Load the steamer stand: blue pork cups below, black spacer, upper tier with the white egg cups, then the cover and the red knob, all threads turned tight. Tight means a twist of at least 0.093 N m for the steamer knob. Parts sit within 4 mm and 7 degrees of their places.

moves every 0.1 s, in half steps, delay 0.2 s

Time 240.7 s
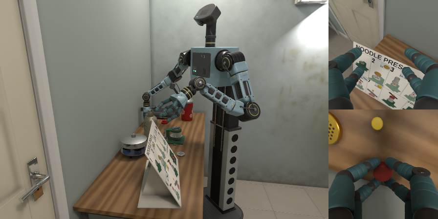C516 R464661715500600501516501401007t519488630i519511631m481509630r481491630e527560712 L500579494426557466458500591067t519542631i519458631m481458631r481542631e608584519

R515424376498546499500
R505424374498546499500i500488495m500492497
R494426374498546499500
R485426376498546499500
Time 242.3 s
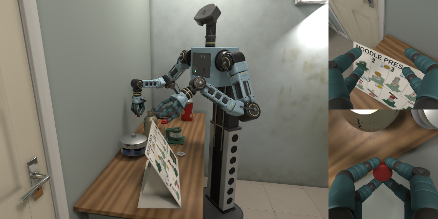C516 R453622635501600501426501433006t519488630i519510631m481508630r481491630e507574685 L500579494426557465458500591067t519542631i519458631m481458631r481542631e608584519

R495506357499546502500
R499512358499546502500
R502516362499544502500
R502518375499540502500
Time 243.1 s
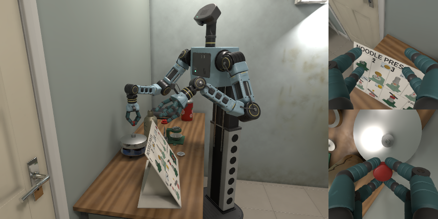C516 R451625592501600501403501475006t519488630i519510631m481508630r481492630e501576648 L500579493426557466458500591067t519542631i519458631m481458631r481542631e608584519

hold
hold
hold
hold
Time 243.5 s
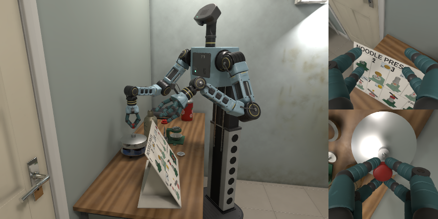C516 R451626589501600500402501480006t519488630i519510631m481508630r481491630e501576646 L500579493426557466458500591067t519542631i519458631m481458631r481542631e608584519

hold
R501500503
R500500504
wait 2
R501500503
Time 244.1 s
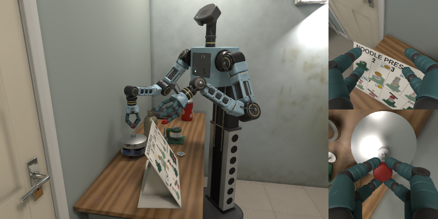C516 R451626589500600500402500479006t519488630i519510631m481508630r481491630e501576646 L500579493426557466458500591067t519542631i519458631m481458631r481542631e608584519

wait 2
R502498501500456500500
R502498501500412500500
R501498503500376500500
R501498503500362500500
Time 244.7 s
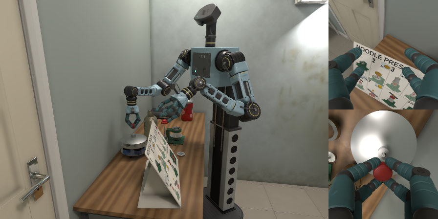C516 R451626589500600500405500470006t519488630i519510631m481508630r481491630e500576647 L500579493426557466458500591067t519542631i519458631m481458631r481542631e608584519

R501500503500358500500
R502498501498358499500
R501500503498358499500
R501498503498358499500
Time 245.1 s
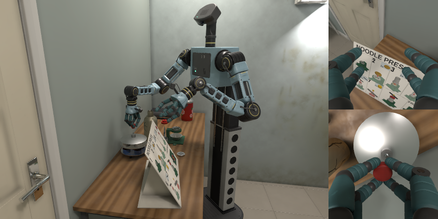C516 R451626589500600501451500413006t519488630i519510631m481508630r481491630e496572650 L500579493426557466458500591067t519542631i519458631m481458631r481542631e608584519

R501498503500358500500i501486493m501493497r501509496
R501498503500358500500i501486493m501493497r501509496
R502498501500356500500i501486494m501493498r501509497
R502500501500364500500i501487494m501493497r501509496
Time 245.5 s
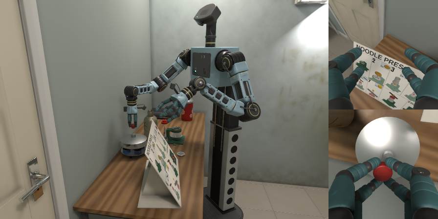C516 R451626589500600500528500404005t519488630i519510630m481508630r481491630e493569653 L500579493426557466458500591067t519542631i519458631m481458631r481542631e608584519

R504508491500402500500i501487494m501493497r501509496
R502518484500444500500i501487494m501493497r501509496
R503526482i501487494m501494497r501509496
R501528487i501487494m501494497r501509496
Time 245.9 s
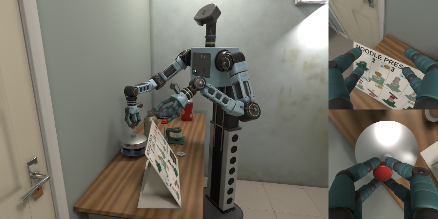C516 R451627588500600500582500443005t519488630i519510630m481507630r481491630e491566653 L500579493426557466458500591067t519542631i519458631m481458631r481542631e608584519

R502528494i501487494m501494497r501509496
R503524499i501487494m501494497r501509496
R504522502i501487494m501494497r501509496
R501518503i501487494m501494497r501509496
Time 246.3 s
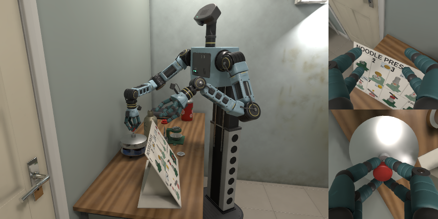C516 R451631586500600500585500448005t519488630i519510630m481508630r481491630e491567650 L500579493426557466458500591067t519542631i519458631m481458631r481542631e608584519

R501512503i501487494m501494498r501509496
Ri501487494m501494498r501509496
R498502504i501486494m501493498r501508497
Ri501486494m501493497r501508497
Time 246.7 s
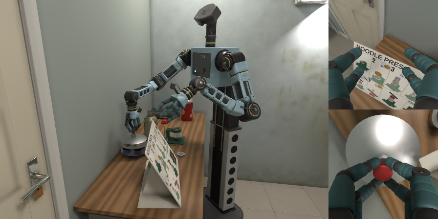C516 R451634586500600500585500448005t519489630i519510631m481508630r481492630e492568650 L501579493426557466458500591067t519542631i519458631m481458631r481542631e608584519

R498502504i501486494m501492497r501508497
Ri501486494m501492497r501508497
R498502504499524502500i501486494m501493497r501508497
R498502504500568500500i501486494m501493497r501508497
R498502504500608500500i501486494m501493497r501508497
R498502504500632500500i501486494m502492497r502508496
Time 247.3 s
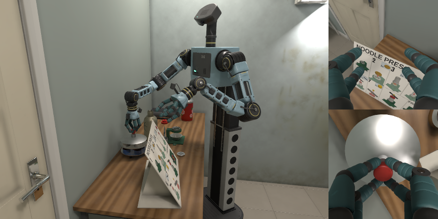C516 R451634586500600500582500443005t519489629i519510631m481508630r481492630e492568650 L501579493426557466458500591067t519542631i519458631m481458631r481542631e608584519

R498502504500642500500i501486494m502492497r502508496
R498502504500646500500i501486494m502493497r502508496
R498502504500646500500i502486494m502493497r502508497
R498502504500646500500i502486494m502493497r502508497
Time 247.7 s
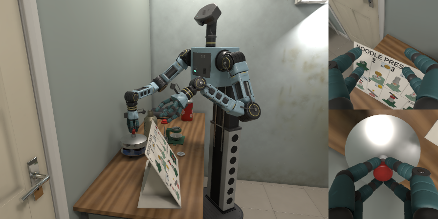C516 R451634586500600500536500407005t519489629i519510631m481508630r481492630e494570648 L500579493426557466458500591067t519542631i519458631m481458631r481542631e608584519

R500502504500646500500i502486493m502493497r502508496
R501502503500646500500t499506498i502486494m502493497r502509496
R501502503499646502500i502486494m502493497r502509496
R501502503499646502500i502486494m502493497r502509496
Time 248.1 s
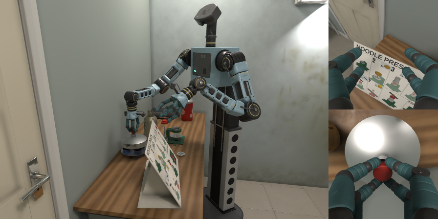C516 R451634586500600500449500414005t519489630i519510630m481508630r481492630e499574645 L501579493426557466458500591067t519542631i519458631m481458631r481542631e608584519

R501502503499646502500i502487494m502494497r502509496
R501502503500646500500i502487493m502494497r502509496
R499502502498646499500i502487493m502494497r502509496
R499502502500646500500i502487493m502494497r502509496e523510477
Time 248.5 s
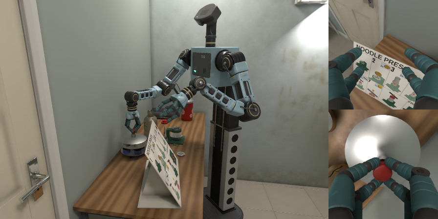C516 R451634586500600500403500477005t519488630i519510630m481507630r481492630e503577642 L500579493426557466458500591067t519542631i519458631m481458631r481542631e608584519

R500502500500646500500i502487494m502494497r502509496
R500502500500646500500i502487494m502494497r502509496
R500502500499646502500i502487494m502494498r502509496
R498502499499644502500i502487494m502494497r502509496
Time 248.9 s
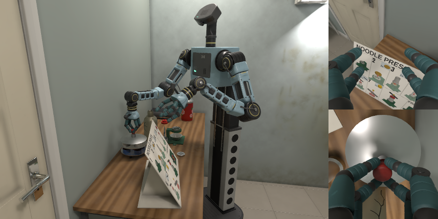C516 R451634586500600500416500554005t519488630i519509630m481507630r481492630e507579638 L501579493426557466458500591067t519542631i519458631m481458631r481542631e608585519

R498502499499644502500i502487494m502494497r502509496
R498502499500646500500i502487494m502493497r502509496
R497502501500624500500t500503499i501493497m501497499r501504498
R497502501500586500500t500499500i500499500m500499500r500499500
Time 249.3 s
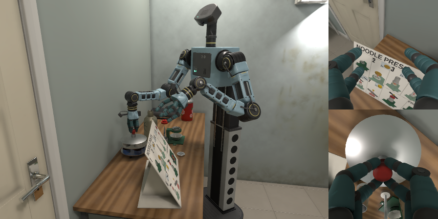C516 R451634586500600499479501598005t519488630i519510630m481508630r481492630e511580633 L501579493426557466458500591067t519542631i519458631m481458631r481542631e608585519

R497502501502546501500t500497500i500502500m500502500r500497500
Rt500495500i500503500m500504500r500495500
Rt500490501i500509500m500512501r500487501
Rt500489501i500511500m500515501r500485501
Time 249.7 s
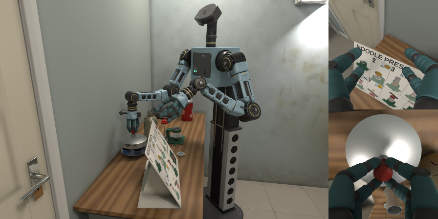C516 R452634586500600500526500597009t519487630i519512631m481509630r481491630e513580630 L501579493426557466458500591067t519542631i519458631m481458631r481542631e608585519

Rt500495501i500511500m500515501r500488501
Ri500505500r500496500
Ri500501500m500501500
hold
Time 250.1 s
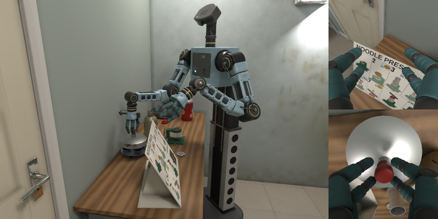C516 R451635586500600500527500596029t519477631i519523631m481523631r481477631e513580630 L500579493426558466458500591067t519542631i519458631m481458631r481542631e608585519

R503498503i500499500m500497500
hold
hold
hold
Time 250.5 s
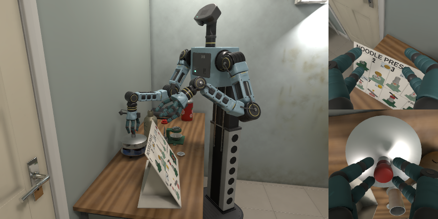C516 R451634586500600500527500596028t519478631i519523631m481523631r481477631e513580631 L500579493426557466458500591067t519542631i519458631m481458631r481542631e608584519

hold
R504498502499458502500e489500517
R504498502500414500500
R504498502500378500500
R503500503500366500500
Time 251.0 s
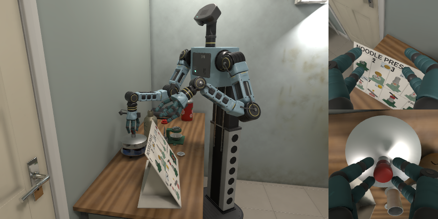C516 R451634586499600500510500599028t519478631i519523631m481522631r481477631e512580632 L500579493426557466458500591067t519542631i519458631m481458631r481542631e608584519

R503500503500364500500
R501498503500362500500
R502498501500362500500
R502498501501362498500
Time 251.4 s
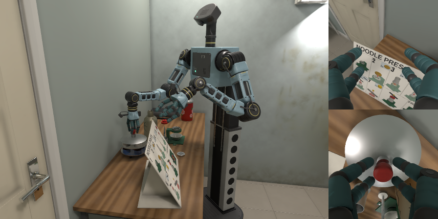C516 R451634586499600500440499580028t519478631i519523631m481522631r481477631e509579637 L500579493426557466458500591067t519542631i519458631m481458631r481542631e608584519

R501500503501362498500
R501500503501362498500
R501498503498362499500
R501498503498362499500
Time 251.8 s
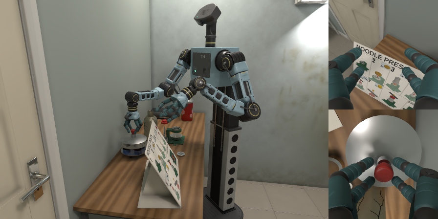C516 R451634586499600501401499515028t519478631i519523631m481522631r481477631e505578641 L500579493426557466458500591067t519542631i519458631m481458631r481542631e608584519

R501498503500362500500
R501498503500362500500
R501500503501362498500
R501498503501364498500e471478518
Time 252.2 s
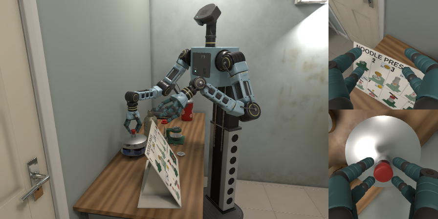C516 R452634586499600500418499442028t519478631i519523631m481522631r481477631e501576645 L500579493426557466458500591067t519542631i519458631m481458631r481542631e608584519

R501500503501364498500
R501498503500362500500
R501498503500362500500
R504498502500362500500
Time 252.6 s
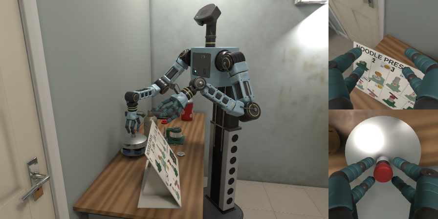C516 R451634586500600500481500402028t519478631i519523631m481522631r481477631e497573648 L500579493426557466458500591067t519542631i519458631m481458631r481542631e608585519

R501498503500362500500
R502500501500362500500
R501500503500362500500
R502500501500362500500
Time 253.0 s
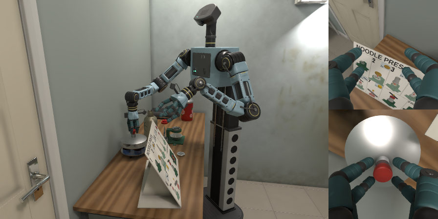C516 R451634586499600500555500416028t519478631i519523631m481522631r481477631e494570650 L500579493426557466458500591067t519542631i519458631m481458631r481542631e608585519

R501498503502362501500
R501498503502362501500t500505500i500496500m500496500r500504500
R501498503500362500500
R504498502500370500500t500505500i500496500m500496500r500504500
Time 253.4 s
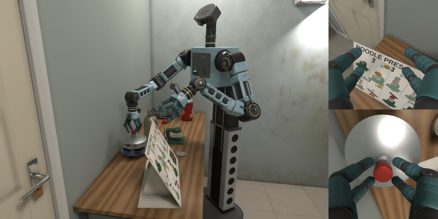C516 R451635586500600500595500469028t519478631i519522631m481522631r481478631e492567650 L500579493426557466458500591067t519542631i519458631m481458631r481542631e608585519

R501498503500408500500t500505500i500496500m500496500r500504500
R501498503500452500500t500505500i500496500m500496500r500504500
R501500503500488500500t500505500i500496500m500496500r500504500
R502500501500510500500t500505500i500496500m500496500r500504500
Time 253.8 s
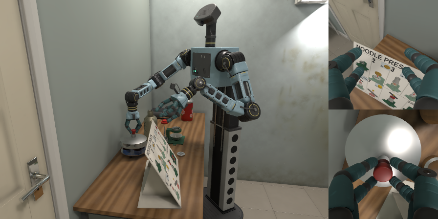C516 R451634586500600500594500535015t519486631i519517631m481517631r481483631e489565651 L500579493426557466458500591067t519542631i519458631m481458631r481542631e608585519

R502500501500550500500t500505500i500496500m500496500r500504500
R504498502500594500500t500505500i500496500m500496500r500504500
R504498502500628500500t500506499i500499500m500501500r500505500
R504500502500642500500t500502499m500498500r500501500
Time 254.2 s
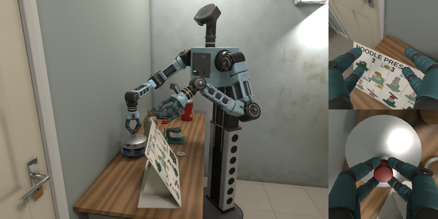C516 R451634586500600500599500515007t519490632i519513631m481514631r481487631e490565651 L500579493426557466458500591067t519542631i519458631m481458631r481542631e608585519

R504500502498646499500t499505498i500494498m500493498r500506498
R504500502498646499500t499508496i500489496m500488495r500510495
R502500501500648500500t499509496i500487495m500486494r500513494
R502498501500648500500
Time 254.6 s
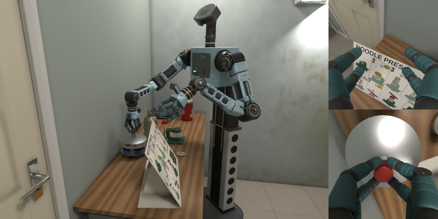C516 R451634586500600500580500440004t519491631i519511630m481513631r481488631e493569650 L500579493426557466458500591067t519542631i519458631m481458631r481542631e608585519

R502498501500648500500t500509496
R502498501499648502500m500487495r500512495e515514489
R502498501500648500500
R502498501500648500500
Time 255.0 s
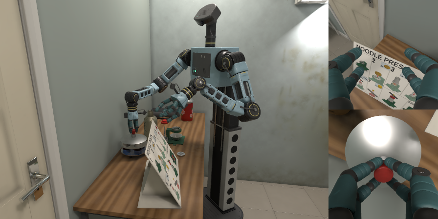C516 R451635586500600500511500401001t519493631i519510630m481512631r481489630e496572648 L500579493426557466458500591067t519542631i519458631m481458631r481542631e608585519

R502498501500648500500
R502498501499648502500
R502498501499648502500
R501498503499648502500
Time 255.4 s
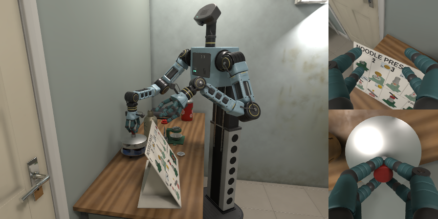C516 R451635586500600500434500425001t520493630i519510630m481511631r481489630e499574646 L500579493426557466458500591067t519542631i519458631m481458631r481542631e608584519

R501498503498646499500
R501498503498646499500
R503498503500646500500
R503498503500648500500
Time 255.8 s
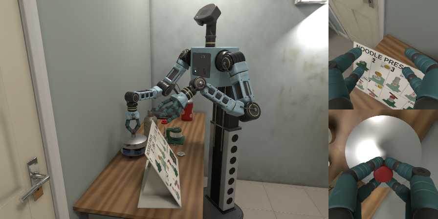C516 R451635586500600500400500496001t520493630i519510630m481511631r481489630e503577643 L500579493426557466458500591067t519542631i519458631m481458631r481542631e608584519

R503498503500648500500
R503498503499648502500
R503498503500648500500
R504498502500648500500e523504471
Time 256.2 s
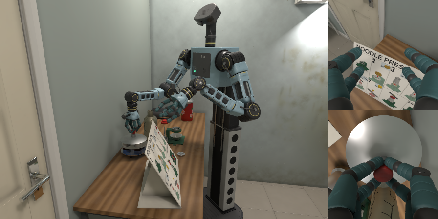C516 R451635586500600500429500571000t520493630i519510630m481511631r481489630e508579638 L500579493426557466458500591067t519542631i519458631m481458631r481542631e608584519

R504498502500648500500
R504498502500646500500
R504498502500646500500
R504498502500640500500m500489495
